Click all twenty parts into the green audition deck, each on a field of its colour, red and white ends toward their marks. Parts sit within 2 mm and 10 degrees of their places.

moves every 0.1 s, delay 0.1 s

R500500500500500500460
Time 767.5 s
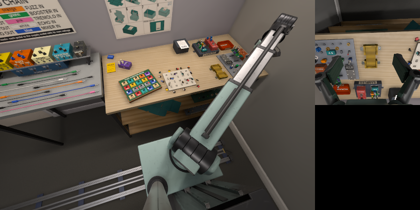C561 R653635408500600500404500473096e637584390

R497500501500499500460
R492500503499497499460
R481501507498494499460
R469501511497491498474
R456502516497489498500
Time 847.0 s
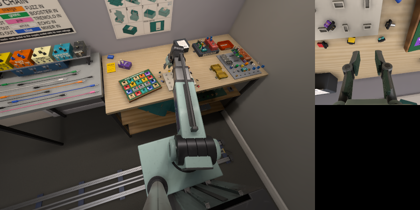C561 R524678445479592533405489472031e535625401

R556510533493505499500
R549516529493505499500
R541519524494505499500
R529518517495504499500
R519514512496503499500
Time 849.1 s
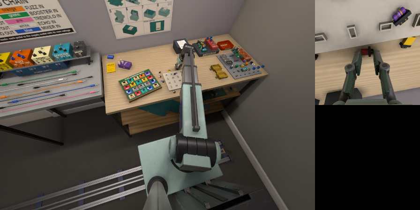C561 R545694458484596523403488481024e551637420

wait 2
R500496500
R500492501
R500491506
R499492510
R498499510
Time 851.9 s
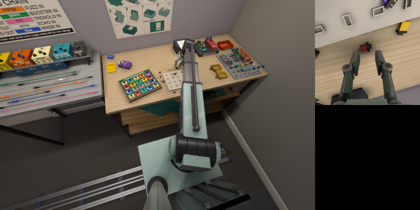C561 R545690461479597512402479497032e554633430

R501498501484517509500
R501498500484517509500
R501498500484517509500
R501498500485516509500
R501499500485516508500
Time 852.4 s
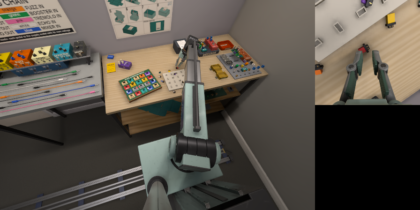C561 R546689461467594496409469527020e561633439

R501499500484516508500
R501499500484516509500
R501499500484516509500
R502499500484517509500
R502499500484517509500
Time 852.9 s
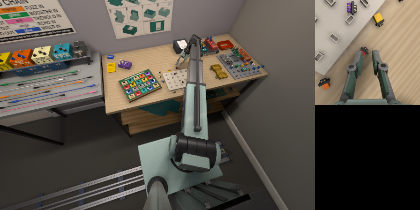C561 R546688461453587484423468555020e568637446

R502499500484517509500
R501499499485516509500
R501500499485516508500
R501500499485516508500
R501500499484516509500
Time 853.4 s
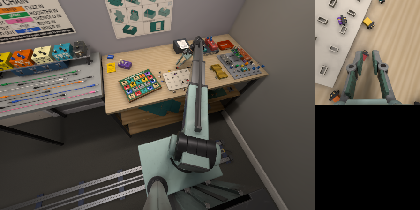C561 R547688461439576479443475578020e576642449

R501500499484517509500
R501500499484517509500
R502501499484517509500
R501501499485516509500
R501501499485515508500
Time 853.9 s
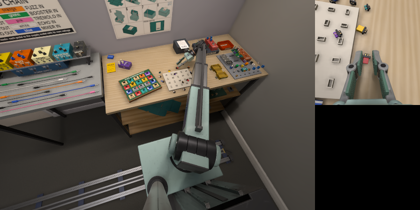C561 R547688461424562480467490594020e584649448

R501500499488513507500
R501500499491510505500
R500500499495506503500
hold
R500500500
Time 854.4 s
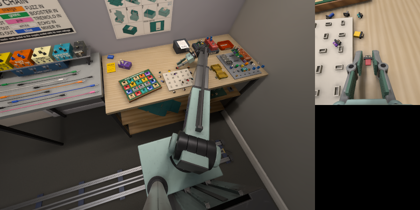C561 R547688460418554483480500598020e587653446

hold
hold
R500508501
R500515501
R501518501
R501515501
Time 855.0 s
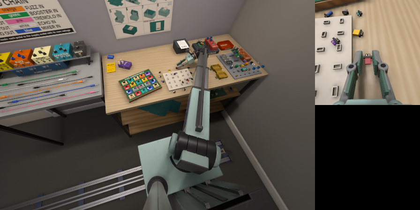C561 R548692461418554483480500598020e587657446

R500509500
R500505500
hold
R500500500500499500480
R500500500
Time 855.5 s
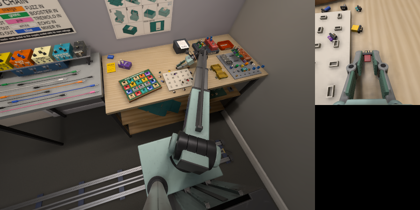C561 R548695461418554483480500598020e587659446

hold
hold
hold
hold
R500494500
R499487500
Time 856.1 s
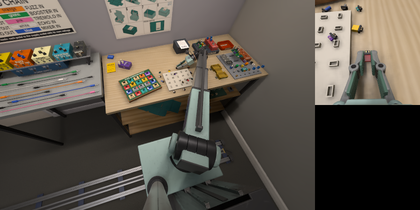C561 R548694461418554483479500598013e587659447

R497474498503498499500
R493464496506495497500
R486458492511491495500
R478459488515488493500
R469466482518487492500
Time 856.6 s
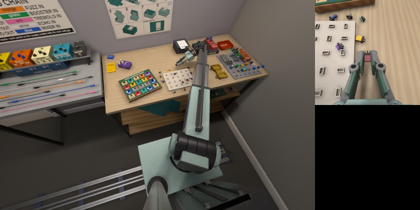C561 R544680458422560482471491595013e581643445

R461475478518486492500
R457484476518486492500
R456491476518485492500
R456495475519485492500
R455498474519485492500
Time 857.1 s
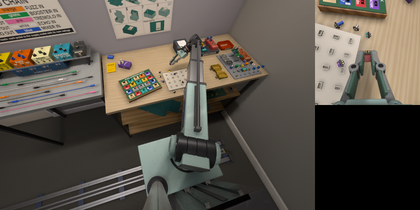C561 R526673449434574485449471581013e560630432

R455498474519486492500
R455499474518486492500
R455499474518486492500
R455499474518486492500
R456499474519485492500
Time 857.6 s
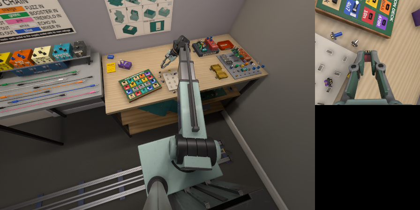C561 R507673438446584494430459559013e537624416

R456499474519485492500
R456500474519485492500
R455500474518486492500
R455500474518486492500
R455499474518486492500
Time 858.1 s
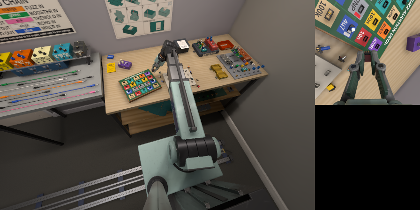C561 R488672427457590507415457530013e516621398

R456499473519486492500
R456499473519485492500
R456500473519485492500
R456500474518485493500
R456500474518486493500
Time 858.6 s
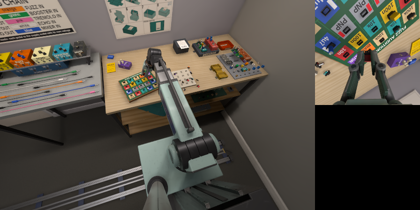C561 R469672415465590524407464499013e497621378

R456500473518486492500
R456502473519486492500
R456504473519485492500
R457509474518485492500
R459514475518485492500
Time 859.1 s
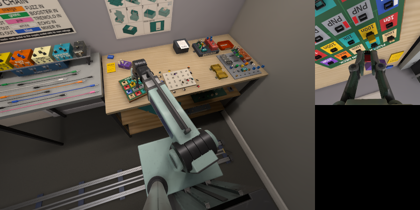C561 R450674404468586541406479471013e481624359

R464520478518485492500
R471523481518486493500
R479520487515488494500
R486515491511491496500
R492508495
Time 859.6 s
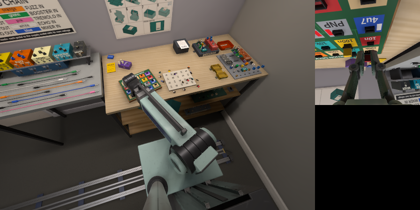C561 R438682397468577554413498451013e472635346

hold
R499501499
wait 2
R500503501500500499500
R500506501501501499500
R500509501
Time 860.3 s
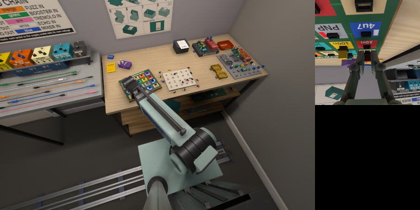C561 R438683396468577555414500450013e471636346

R500509501
R500510501
R499511501
hold
R499508501
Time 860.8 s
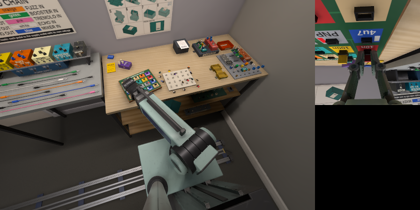C561 R437686397468575557413500450013e471639345

R500502501
R500498500
R500497500
hold
hold
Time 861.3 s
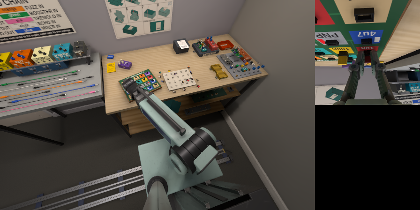C561 R438686397468576556413500450013e471638345

hold
hold
R500506500
R500512501
R499515502
R499518502
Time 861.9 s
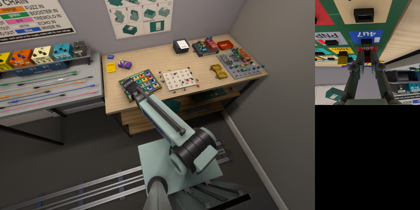C561 R437686397467575557413500450013e471640345

R499518502497500498500
R499518503
hold
R499515503
R499509502
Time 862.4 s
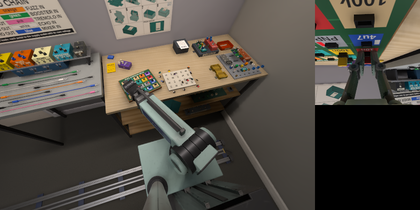C561 R437687397467574558413500450013e471641345

R499502502
R500499501
R500498501
R500497501
hold
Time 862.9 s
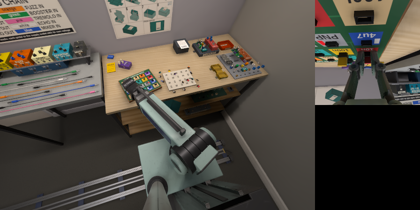C561 R438687396469577555413500450013e471639346

hold
hold
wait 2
R500499499501500500510
R500500499501500500508
hold
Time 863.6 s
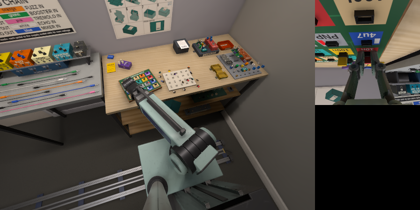C561 R437686397469577556413501450020e471638346

hold
R500502500
R500500500
R501495498
R503488497
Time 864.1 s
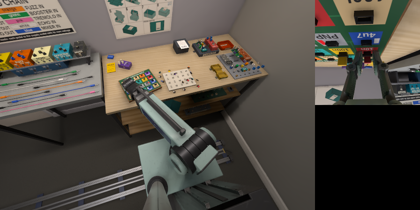C561 R438686397469577556413501450021e471638345

R507480497497499499500
R512474499494498497500
R522475506490496494500
R532481512487494492500
R545489518486493491500
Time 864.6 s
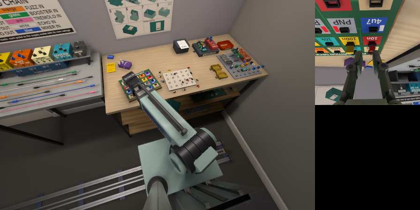C561 R444677397471584547415501447021e475628350

R554495522485492490514
R561498524486491490500
R563499525486491489500
R564499525487490489500
R564499525487489489500
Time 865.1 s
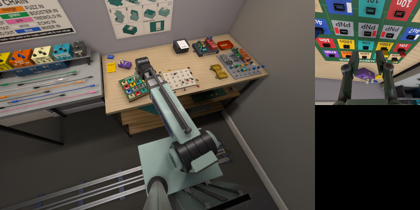C561 R469675407480595525423501436035e490622370

R564500525488488489500
R564500525490487489500
R564500525491486490500
R564500524492485490500
R565500524494484491500
